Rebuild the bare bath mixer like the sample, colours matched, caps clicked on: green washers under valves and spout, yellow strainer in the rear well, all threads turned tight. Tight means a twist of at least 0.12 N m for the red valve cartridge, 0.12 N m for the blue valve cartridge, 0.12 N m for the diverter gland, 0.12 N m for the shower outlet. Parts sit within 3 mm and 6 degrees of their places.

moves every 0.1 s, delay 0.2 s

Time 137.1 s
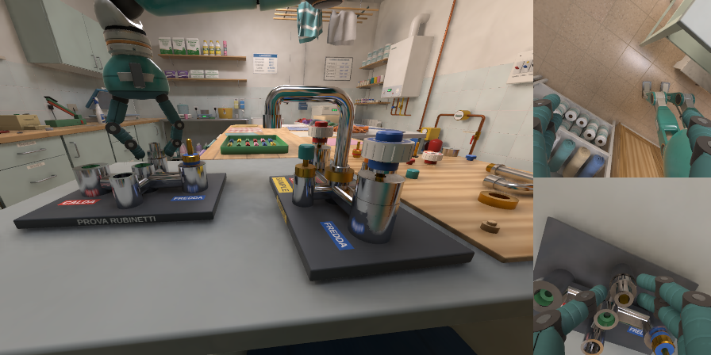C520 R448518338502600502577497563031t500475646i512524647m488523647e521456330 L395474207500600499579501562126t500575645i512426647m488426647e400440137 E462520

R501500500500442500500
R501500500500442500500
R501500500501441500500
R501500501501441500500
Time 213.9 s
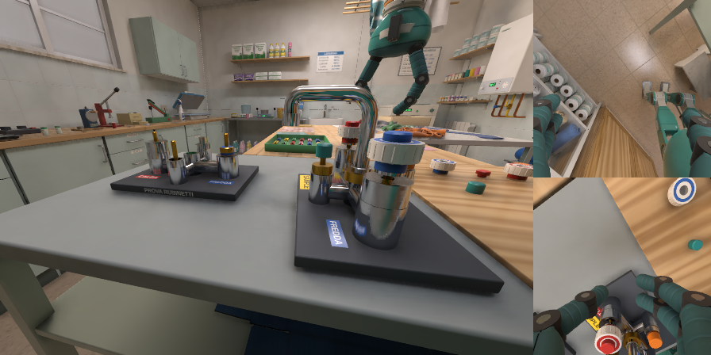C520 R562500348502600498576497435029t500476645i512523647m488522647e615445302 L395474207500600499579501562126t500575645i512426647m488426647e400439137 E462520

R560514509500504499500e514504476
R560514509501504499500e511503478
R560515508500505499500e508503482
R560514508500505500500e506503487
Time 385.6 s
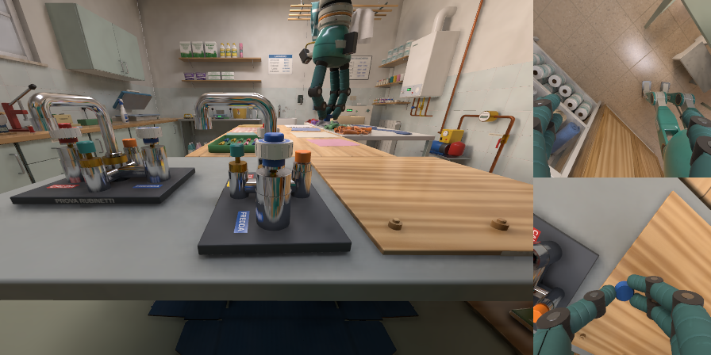C520 R530502357503600503577496563012t500485645i512514646m488515647e598445323 L399476193500600499569501572126t500575645i512426647m488426647e414440124 E454520

R438489487
R438492487499499501500
R438498487
R438502487e442490508
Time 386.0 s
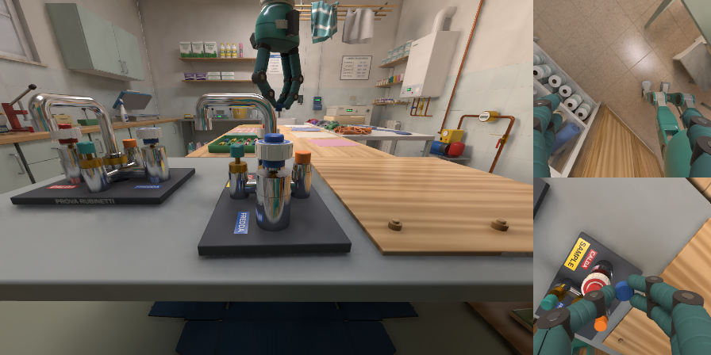C520 R503497352503600503577496563012t500485645i512514646m488515647e577438332 L399476193500600499569501572126t500575645i512426647m488426647e414440124 E454520

R438504486
R438504487
R439505487500499500500
R443506488
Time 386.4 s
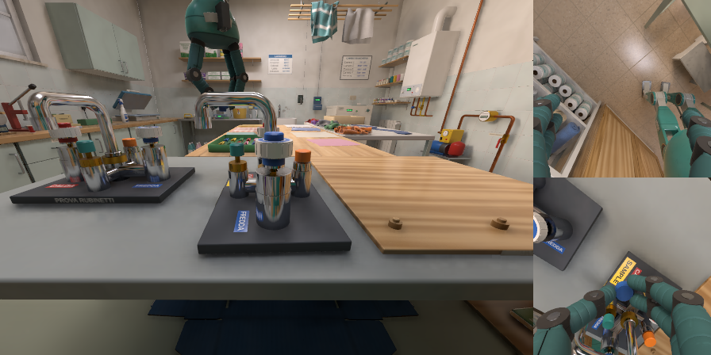C520 R476497346503600502577496564012t500485645i512514646m488515647e552434337 L399475193500600499570501572126t500575645i512426647m488426647e414440124 E454520

R449506489
R460504491e462501489
R472503493e474502491
R485502497e487501495
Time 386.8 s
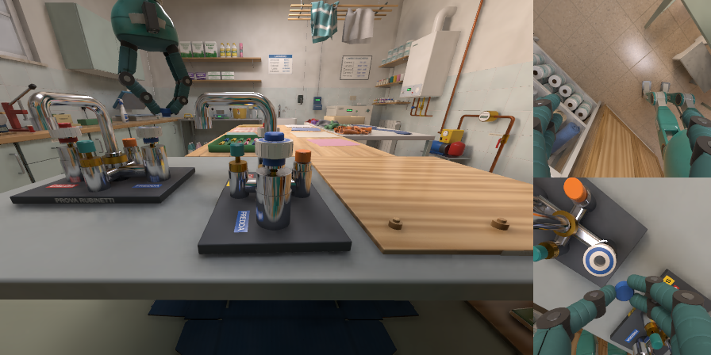C520 R452500341504600502576496564012t500485645i512514646m488515647e526436334 L399475193500600499569501572126t500575645i512426647m488426647e414440124 E454520

Re497501499
hold
R500498500500499501500
hold
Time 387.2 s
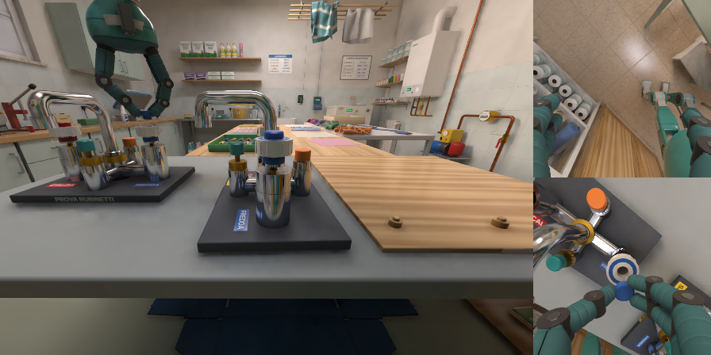C520 R446500340504600502576496564012t500485645i512514646m488515647e518436332 L399475193500600499570501572126t500575645i512426647m488426647e414440124 E454520

hold
R497503504500500497500
R493506508500500494500
R493508507
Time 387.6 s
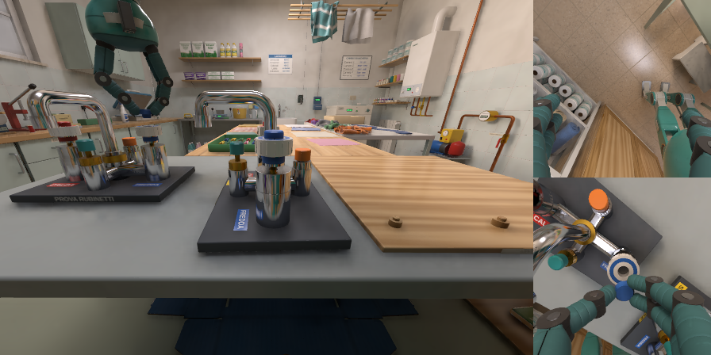C520 R446500340503600502576496565012t500485645i512514646m488515647e519436332 L399475193500600499569501572126t500575645i512426647m488426647e414440124 E454520

R497507504
R500506502
R500504500i500491497m500488495
R500503500
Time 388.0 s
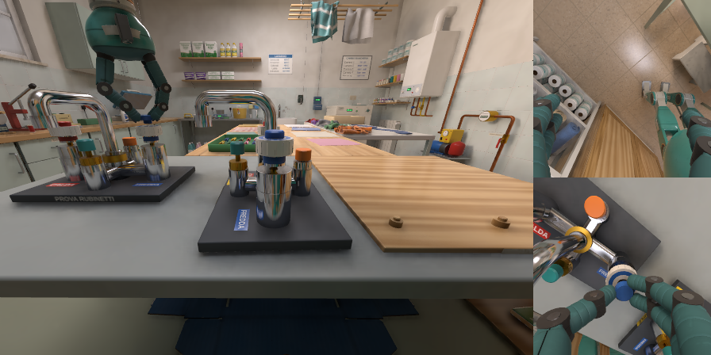C520 R444503342508600502576493565012t500485645i512514646m488515647e513438330 L399475193500600499569501572126t500575645i512426647m488426647e414440124 E454520

R500502500
R500502500
R500501500
hold
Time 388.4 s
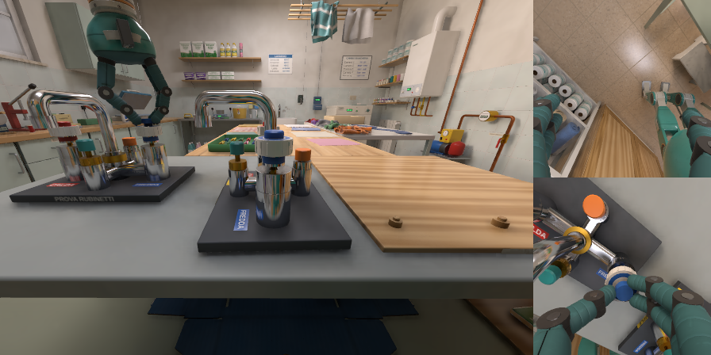C520 R444504342508600502576493565012t500485645i512514646m488515646e513439331 L399475193500600499569501572126t500575645i512426647m488426647e414440124 E454520

hold
Rt500506498i500495499m500494498
Rt500499500i500499500m500499500
Rt500498500i500501500m500501500
Rt500497500i500503500m500503500
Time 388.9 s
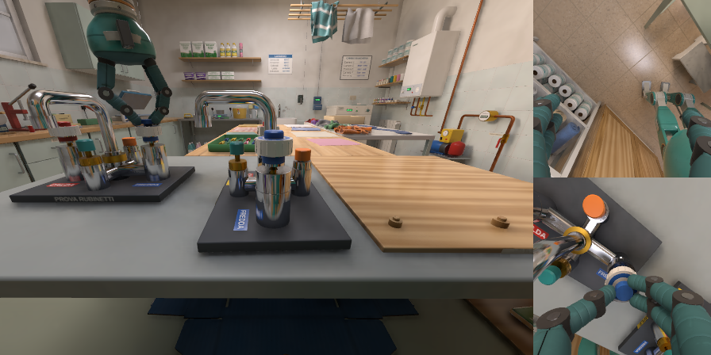C520 R444504342508600502576493565013t500485645i512514647m488515647e513439331 L399475193500600499569501572126t500575645i512426647m488426647e414440124 E454520

Rt500497500i500504500m500504500
Rt500496500i500504500m500504500
Ri500504500m500502500
hold
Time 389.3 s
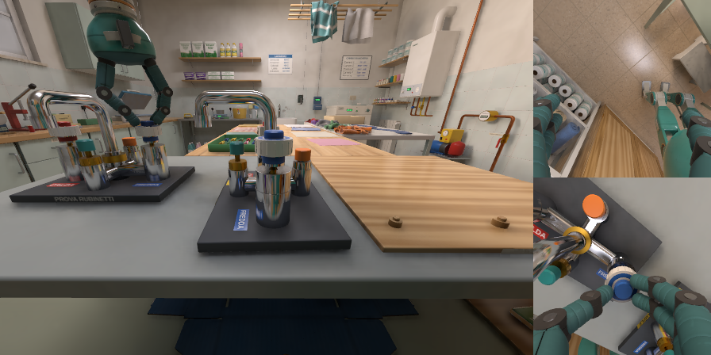C520 R444504342508600502576493565020t500481645i512517647m488519647e513439331 L399475193500600499569501572126t500575645i512426647m488426647e414440124 E454520

Rt500499500
hold
R500498500
R500495500
R501493501500500501500
R502493502500501504500
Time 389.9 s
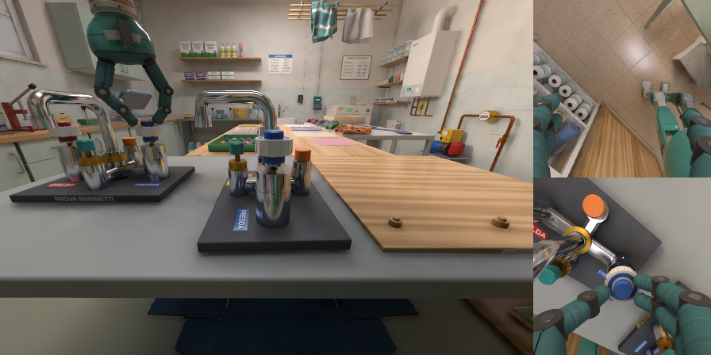C520 R444504342508600502576493565025t500479645i512520647m488520647e513439331 L399475193500600499569501572126t500575645i512426647m488426647e414440124 E454520

R505495504500501505500
R509497507
R510500508
R508501507
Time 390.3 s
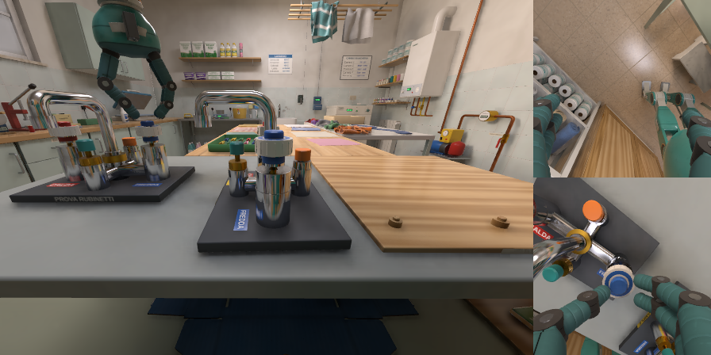C520 R446501344503600502576496564025t500479645i512520647m488520647e517438332 L399475193500600499569501572126t500575645i512426647m488426647e414440124 E454520

R506501505
hold
hold
hold
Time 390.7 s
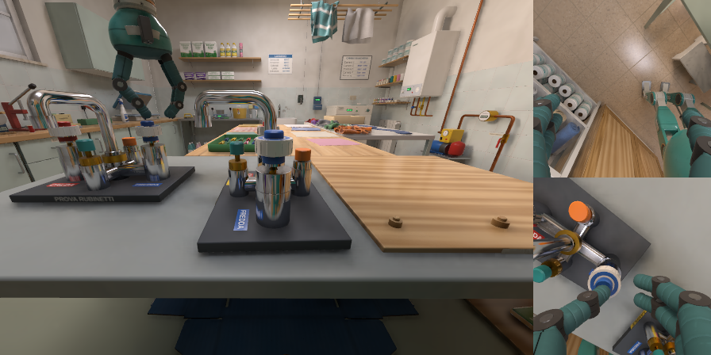C520 R449501346503600502576496564025t500479645i512520647m488520647e521438333 L399475193500600499569501572126t500575645i512426647m488426647e414440124 E454520

R500503500
R500507500
R500509500
R500511500
R501514501t500497502
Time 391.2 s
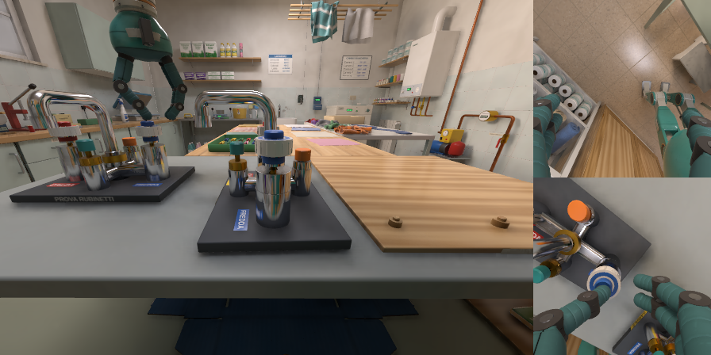C520 R449502346503600502576497565024t500479645i512520647m488520647e521438334 L399475193500600499569501572126t500575645i512426647m488426647e414440124 E454520

R502516502
R503516503501500498500t500494503
R503514503t500493504
R503510503t500492504
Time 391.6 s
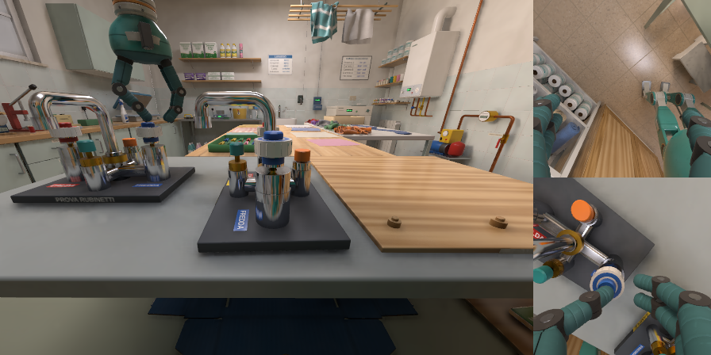C520 R448503346501600501576498565021t500483643i512520647m488520647e521439334 L399475193500600499569501572126t500575645i512426647m488426647e413440124 E454520

R503505503t500491505
R502499502t500491504
R501495501t500491503
R500495500
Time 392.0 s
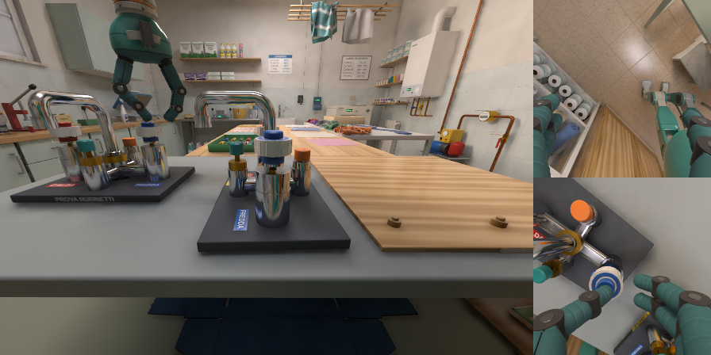C520 R448503346502600502576498565023t500481645i512520647m488520647e521438334 L399475193500600499570501572126t500575645i512426647m488426647e413440124 E454520

Rt500499500
Rt500504499
Rt500505498
R500499500t500501499i500504500m500504500
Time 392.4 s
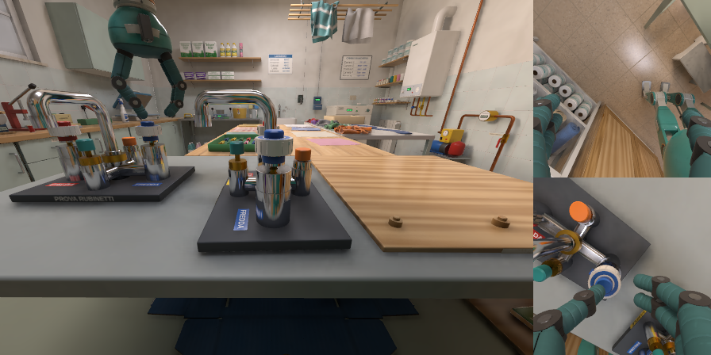C520 R449501346503600502576496565031t500473648i512520647m488520647e521438333 L399475193500600499569501572126t500575645i512426647m488426647e414440124 E454520

R502491499t500490499i500512500m500512500
R505480497t500481500i500520500m500520500e505488497
R513471492t500482500i500518500m500519500e512483497
R521465487t500489499e521480498
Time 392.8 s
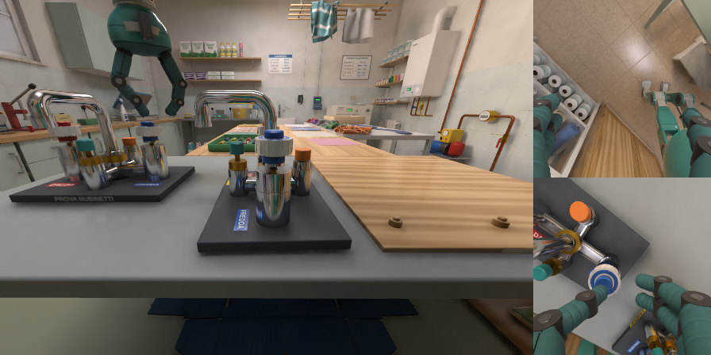C520 R449500346503600503576496565029t500476646i512522647m488522647e521437333 L399475193500600499569501572126t500575645i512426647m488426647e414440124 E454520

R530462482e531480499
R535459479e535480498
R536459478t500499500e534481496
R533461479
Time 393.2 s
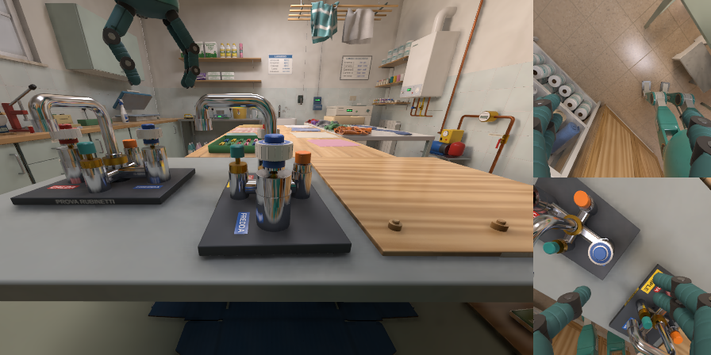C520 R458485341503600503576496565068t500457645i512542647m488542647e531429332 L399476193500600499569501572126t500575645i512426647m488426647e414440124 E454520

R528469483
R521476488
R511487494
hold
